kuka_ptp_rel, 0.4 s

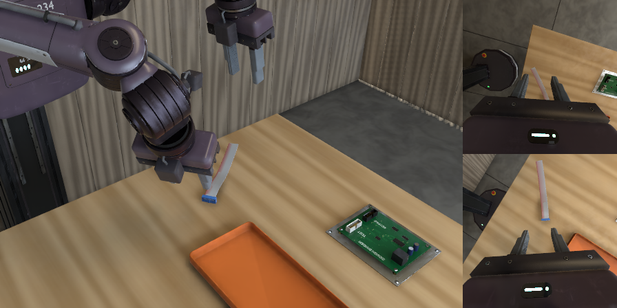R joints 125 12 -135 70 -37 66 54, 577 -29 83, -19 41 -89, 91 42 0, 46. L joints 151 9 -144 88 -70 55 54, 518 183 169, 2 17 -98, 100 -3 1, 46. Torso joints 572. Camera 1022 -454 570, -52 62 -58, 76 65 0

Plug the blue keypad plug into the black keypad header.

R: PTP_REL {A1 7.10, A2 7.39, A3 -5.44, A4 2.48, A5 -9.23, A6 5.79, A7 -13.74}
L: PTP_REL {A1 -3.15, A2 1.30, A3 7.54, A4 2.54, A5 1.08, A6 -10.35, A7 -23.15}
